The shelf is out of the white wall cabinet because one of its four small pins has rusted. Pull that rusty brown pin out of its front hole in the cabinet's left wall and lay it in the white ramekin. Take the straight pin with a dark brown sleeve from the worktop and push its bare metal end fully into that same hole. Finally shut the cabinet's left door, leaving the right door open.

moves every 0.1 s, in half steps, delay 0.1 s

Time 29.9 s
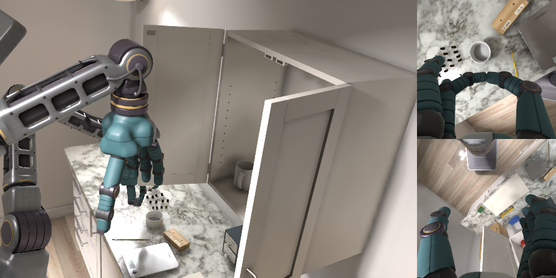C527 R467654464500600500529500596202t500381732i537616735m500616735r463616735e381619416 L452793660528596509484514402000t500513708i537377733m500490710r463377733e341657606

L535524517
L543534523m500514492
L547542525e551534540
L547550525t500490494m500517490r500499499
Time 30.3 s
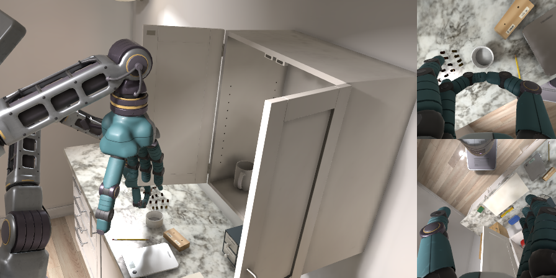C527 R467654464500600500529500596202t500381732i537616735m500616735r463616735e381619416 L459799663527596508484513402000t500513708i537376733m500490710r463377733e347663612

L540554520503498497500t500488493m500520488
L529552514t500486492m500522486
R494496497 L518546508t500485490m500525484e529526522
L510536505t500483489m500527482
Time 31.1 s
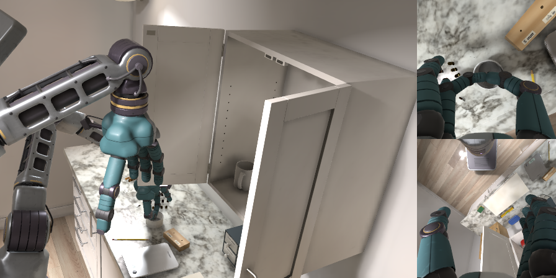C527 R467653464500600500529500596202t500381732i537616735m500616735r463616735e381619415 L470818668528596508484513402000t500512708i537376733m500490710r463376732e358676623

Lt500492495m500514492
Li500501501m500513493r500502501
Li500497499r500497499
Li500496499r500496499
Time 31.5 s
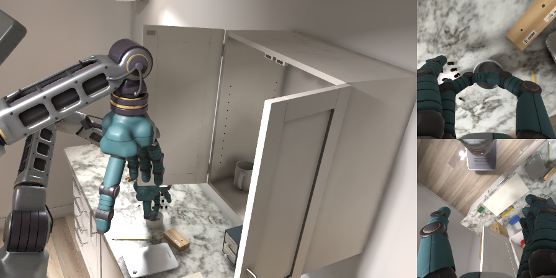C527 R467653464500600500529500596202t500381732i537616735m500616735r463616735e381619416 L470819668528596509484514402000t500512708i537381734m500490711r463381734e359676623

Li500496499r500496499
L500494497i500497499r500498499
Lr500499499
hold
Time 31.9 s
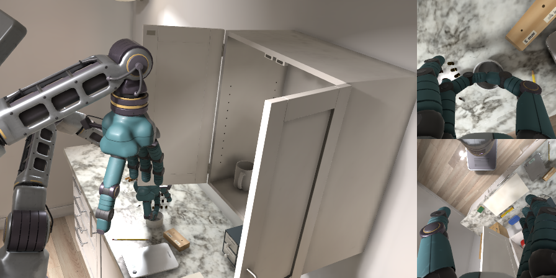C527 R467653464500600500529500596202t500381732i537616735m500616735r463616735e381619416 L471819668528596509484514402000t500512708i537377733m500490711r463377733e359676623

hold
Lt500496498i500480489m500507497r500481490
Lt500501500i500478488m500499500r500473485
Lt500506500i500478487m500494500r500477487
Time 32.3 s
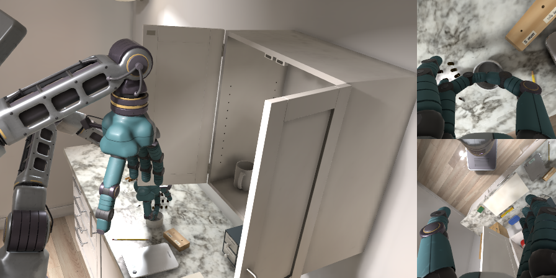C527 R467653464500600500529500596202t500381732i537616735m500616735r463616735e381619416 L471819668528596509484514402000t500513708i537366727m500490711r463366727e359675623

Lt500510500i500480487m500490499r500482487
Lt500508500i500483488r500485489
Li500489490m500495500r500488491
Li500494495r500494495
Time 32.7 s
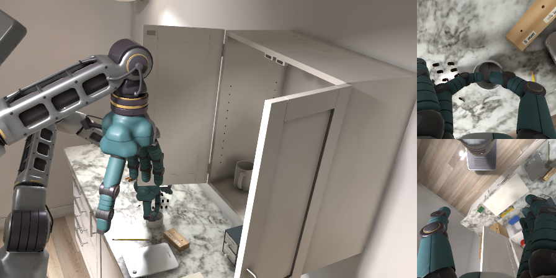C527 R467653464500600500529500596202t500381732i537616735m500616735r463616735e381619416 L471819668528596509484514402013t500522708i537341711m500481710r463339710e359675623

hold
L496490498
L496480498r500499499
L496468501500496503500
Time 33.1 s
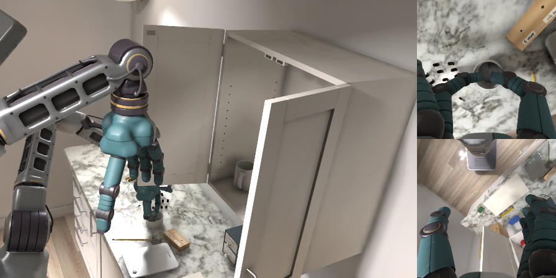C527 R467653464500600500529500596202t500381732i537616735m500616735r463616735e381619416 L470818668528596509484514402014t500522708i537336707m500480710r463337707e359675623

L493460504498490504500
L491456508498484507500e523474487
L490460512498480510500e532474487
L490466512497480511500e534482493
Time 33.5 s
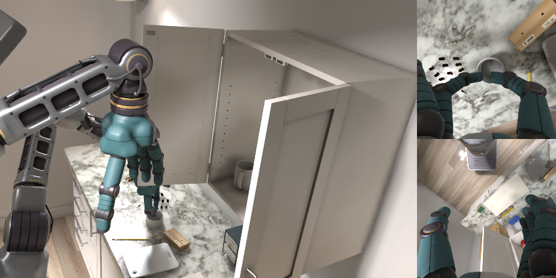C527 R467653464500600500529500596202t500381732i537616735m500616735r463616735e381619416 L469810670524597510493513401014t500523708i537336707m500480710r463336707e360670620

L490474512495480510500e533490497
L491480511497482508500
L490486509498486507500
L493488504500490506500
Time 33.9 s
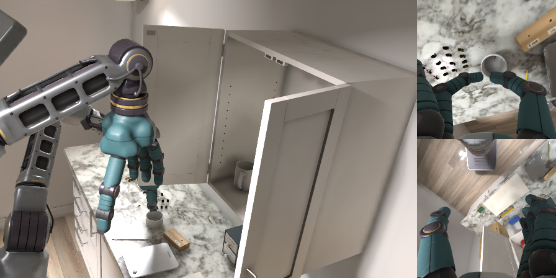C527 R467653464500600500529500596202t500381732i537616735m500616735r463616735e381619416 L467806673515598510506509401014t500523708i537336707m500480710r463336707e366666618

hold
hold
hold
hold
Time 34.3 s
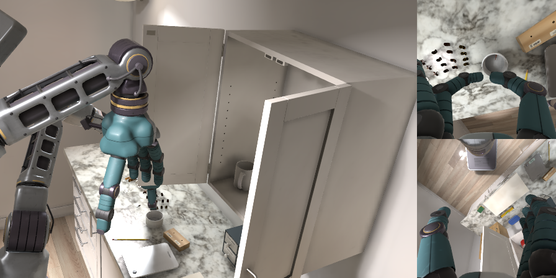C527 R467653464500600500529500596202t500381732i537616735m500616735r463616735e381619416 L467805673513599511509509401014t500523708i537336707m500480710r463336707e368665618

L494496505500494503500
L488496514497486506500
L485496519495480510500
L481498523495476513500
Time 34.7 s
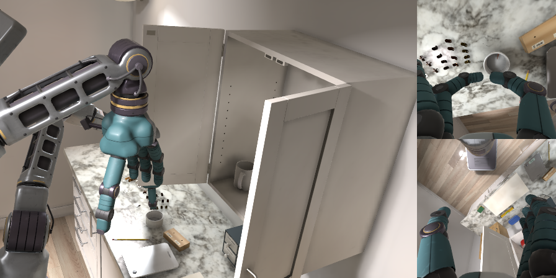C527 R467653464500600500529500596202t500381732i537616735m500616735r463616735e381619416 L465805675510599510516508402014t500523708i537336707m500480710r463336707e369666618

L479500527497472514500
L477500532497470514500e542524516
L476502533497468514500e543528517
L474502534496468517500e543536520
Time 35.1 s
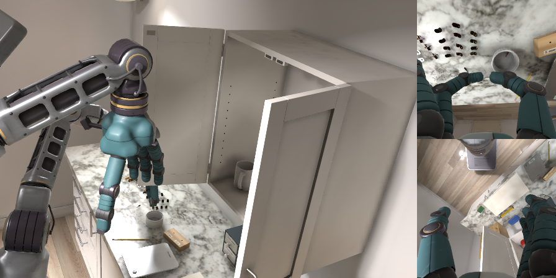C527 R467653464500600500529500596202t500381732i537616735m500616735r463616735e381619416 L461806681498600506536507407014t500523708i537336707m500480710r463336707e376670621

L473506536496470517500e542542522
L473508538496470517500e543548523
L471512540498470515500
L471514540498470515500e536568530
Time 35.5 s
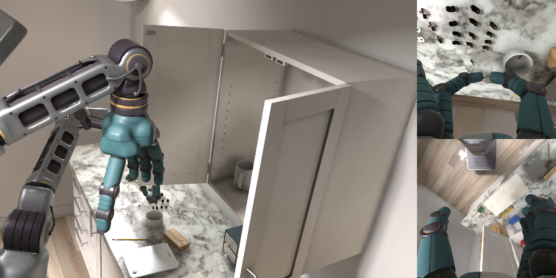C527 R467653464500600500529500596202t500381732i537616735m500616735r463616735e381619415 L455809690484599499558508419014t500523708i537336707m500480710r463336707e386680627

L470518541498472515500e527578529
L469524540498476513500
L470528536498480510500
L473530533500486508500e519566518
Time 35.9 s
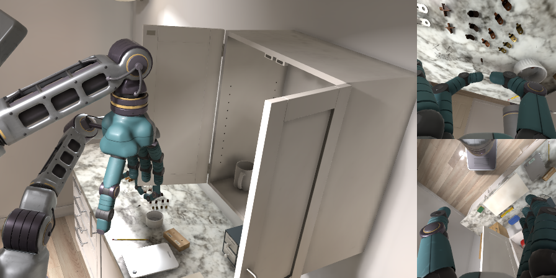C527 R467653464500600500529500596202t500381732i537616735m500616735r463616735e381619415 L449813697477597492571511430014t500523708i537336707m500480710r463336707e390692631

L479526525503492506500e509560519
L485522516503498503500
L491510508
hold
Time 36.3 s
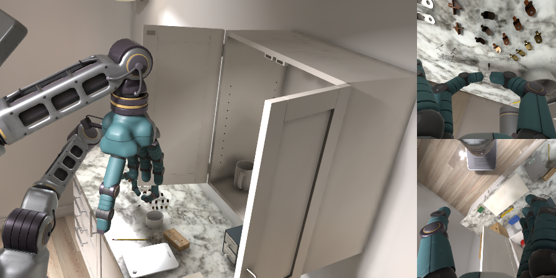C527 R467653464500600500529500596202t500381732i537616735m500616735r463616735e381619415 L446819702474596490574513434014t500523708i537336707m500480710r463336707e392703634

hold
hold
L497508497500498500500
L497520494500494500500
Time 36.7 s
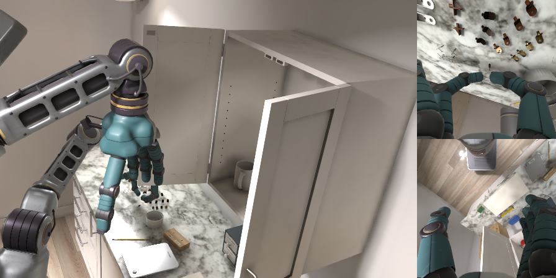C527 R467653464500600500529500596202t500381732i537616735m500616735r463616735e381619415 L445819702474596491574514434014t500523708i537336707m500480710r463336707e391703634

L499534493500494500500
L499538493501496499500
L497536494
L497526497501498499500
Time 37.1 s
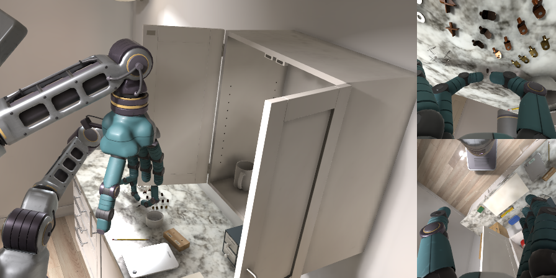C527 R467653464500600500529500596202t500381732i537616735m500616735r463616735e381619415 L446827701474596490576514437014t500523708i537336707m500480710r463336707e392707635

L497514497
L497508497
hold
hold
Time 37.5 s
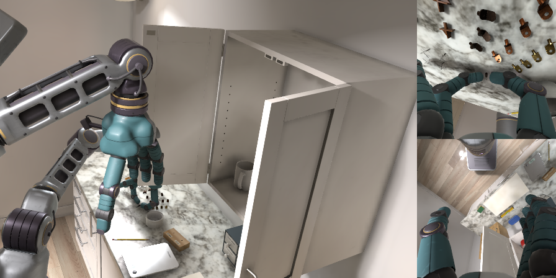C527 R467653464500600500529500596202t500381732i537616735m500616735r463616735e381619415 L446831701475596490577514437014t500522708i537336707m500480710r463336707e391710636

hold
L497502500
L497504500
Lt500501501
hold
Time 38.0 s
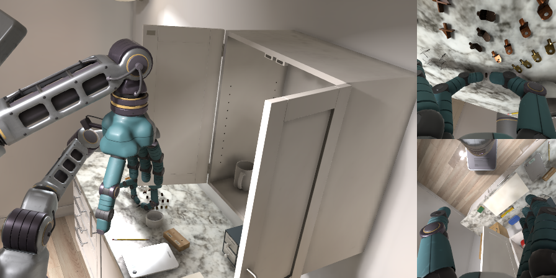C527 R467653464500600500529500596202t500381732i537616735m500616735r463616735e381619415 L446831701475596490577513437013t500522707i537336707m500480710r463336707e391710636

Lt500502502
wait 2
L494500500t500503502
L493498498t500499502m500503500
L493498498t500496501m500505500e511498498
Lm500505500e513502499
Lt500496500m500505500
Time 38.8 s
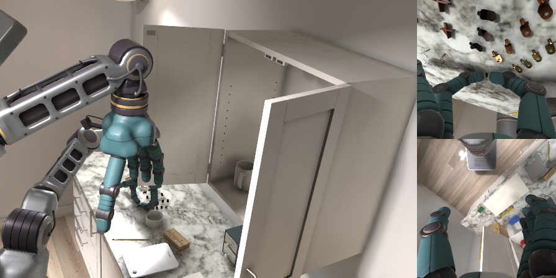C527 R467653464500600500529500596202t500381732i537616735m500616735r463616735e381619416 L445831701475596490577513437010t500521707i537336707m500482710r463336707e391709636

Lt500497501m500505500
L496496498t500497501m500505500
Lt500497501m500504500
Lt500496500
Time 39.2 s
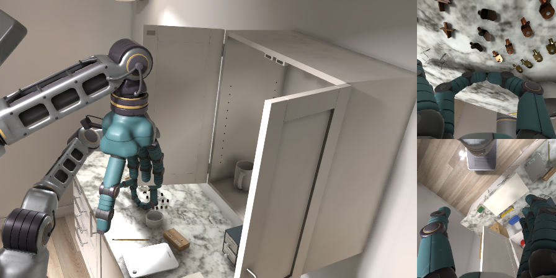C527 R467653464500600500529500596202t500381732i537616735m500616735r463616735e381619415 L445831701475596490577514438000t500516708i537336707m500488711r463336707e391709636

Lt500500499i500501501m500503498r500502501
Lt500499498i500506505m500505496r500509508
Li500510508r500510508
Lt500497499i500510508m500506497r500510508
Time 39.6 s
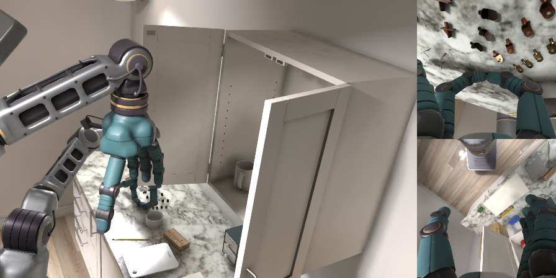C527 R467653464500600500529500596202t500381732i537616735m500616735r463616735e381619415 L445831701475596490577514438000t500516708i537338709m500489711r463339709e391708636

Li500510508r500510508
L497490497i500510507r500510507
L497486497i500511507r500511507
L499480499i500510507m500505498
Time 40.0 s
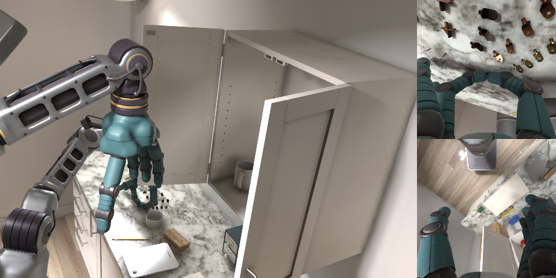C527 R467653464500600500529500596202t500381732i537616735m500616735r463616735e381619415 L445831701475596490577514438000t500516708i537350718m500489711r463352720e391708636

L497476500500500500500t500498499i500508505m500503499r500506503
L497472500i500502501m500503498r500501500
L497472497i500498498r500498499
L497480497i500495497r500495497
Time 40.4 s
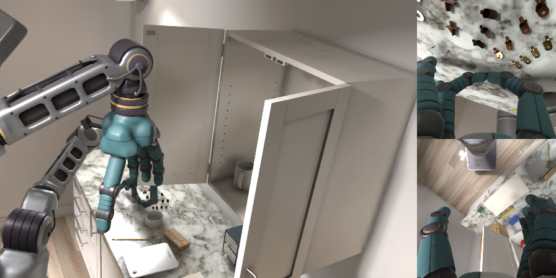C527 R467653464500600500529500596202t500381732i537616735m500616735r463616735e381619415 L445827701474596490577514437000t500516708i537361725m500489711r463361725e391706635

hold
hold
hold
L492474491497502500500i500499499r500499499
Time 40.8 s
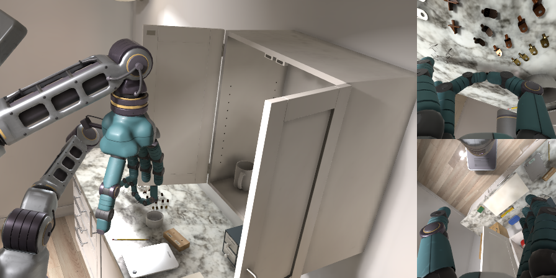C527 R467653464500600500529500596202t500381732i537616735m500616735r463616735e381619415 L445825701474596490577514437000t500516708i537356722m500489711r463356722e390705635

L485452478496506498500
L473434459496512496500e461440487
L463430439492520494500e446424479
L450424419488526492500e428416471
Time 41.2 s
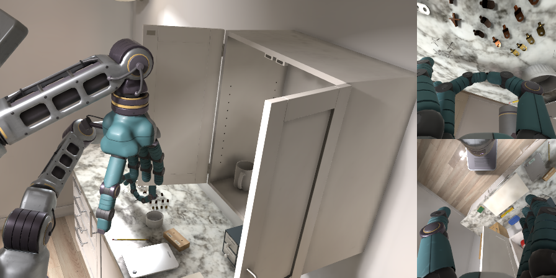C527 R468653464499600500529500596202t500381732i537616735m500616735r463616735e381619415 L443817697475596490574512434000t500516708i537355721m500489711r463356721e385697633

L442424401483532491500i500501500m500504498r500500501e417416465
L438428391479534489500i500503502r500502502e417418457
L438432388479534489500t500497498i500505503m500505497r500505503
L443438390478534491500i500507504r500507504
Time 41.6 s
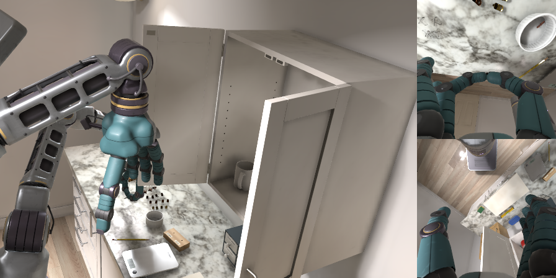C527 R467653464499600500529500596202t500381732i537616735m500616735r463616735e381619416 L432803678479597489557503418000t500516708i537356722m500489711r463356722e368675624

L447442392479532492500i500508504r500508504e437448455
L449448394479532492500i500506504r500507504e444454454
L452450395479532492500i500505503r500505503e445462455
L454450393479532492500e442472458
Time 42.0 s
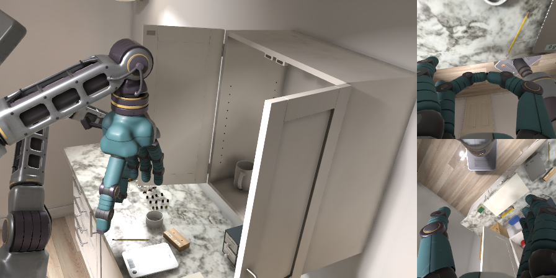C527 R467653464499600500529500596202t500381732i537616735m500616735r463616735e382619416 L421791655483597484533491406000t500516708i537365727m500489711r463365727e353659611

L457450391479534492500e439480461
L458450384479536492500e435488462
L461450378479536492500e428498466
L464450372478538491500r500501501e426510470
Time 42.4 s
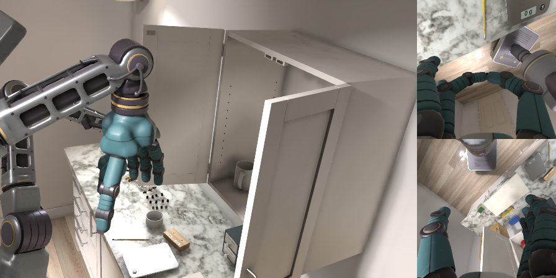C527 R467653464499600500529500596202t500381732i537616735m500616735r463616735e382619416 L413781632485597480507481402000t500516708i537368728m500489711r463367728e338650598

L472452369478540491500
L482454368479542492500
L493454365481542491500
L507456366482540489500
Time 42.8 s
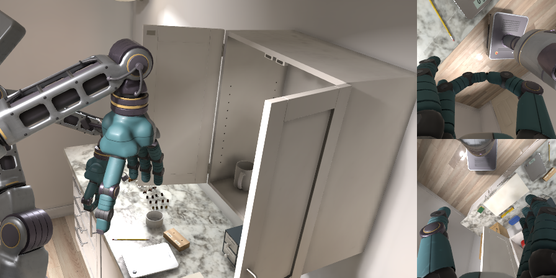C527 R467653464499600500529500596202t500381732i537616735m500616735r463616735e382619416 L407771605486596476476473407000t500516708i537368728m500489711r463368729e321652589

L521458366485540489500
L537458369488540490500
L552458373491538487500
L567458381494534484500
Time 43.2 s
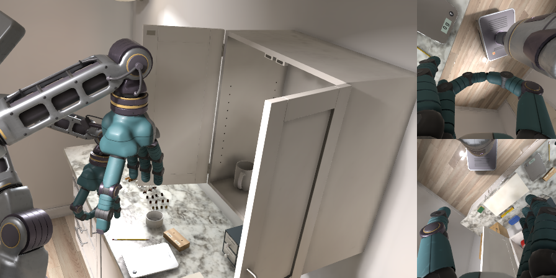C527 R467653464499600500529500596202t500381732i537616735m500616735r463616735e382619416 L411763577486596477447473420000t500516708i537368728m500489711r463368729e315656589

L583458392497532481500e558488534
L596456407501528477500e567480526
L607454421503522473500e564476517
L613450437507518469500
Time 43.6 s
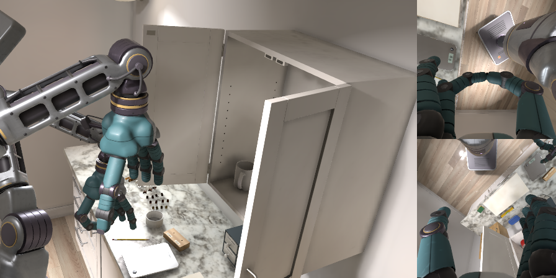C527 R467653464500600500529500596202t500381732i537616735m500616735r463616735e382619416 L428755555492598483426483435000t500516708i537368728m500489711r463368729e328652594

L617444453513514467500
L619438470517508463500
L620434485520504460500
L616430499522502458500
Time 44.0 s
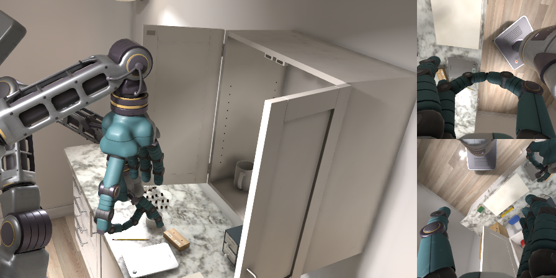C527 R467653464500600500529500596202t500381732i537616735m500616735r463616735e381619416 L453744546511599495418506443000t500516708i537368728m500489711r463368729e342644592

L611426512525500456500
L608422520526496454500
L601422527526494454500
L595422530527494456500
